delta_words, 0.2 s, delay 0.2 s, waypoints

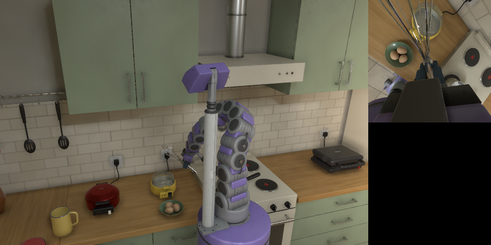R 8 851 1538, -21 90 39, 36 -30 88, 19. Base. Camera 1129, 0 35 94, 100 1 0

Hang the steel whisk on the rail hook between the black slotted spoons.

R right 0 tipaway 0 close 19 B503566499
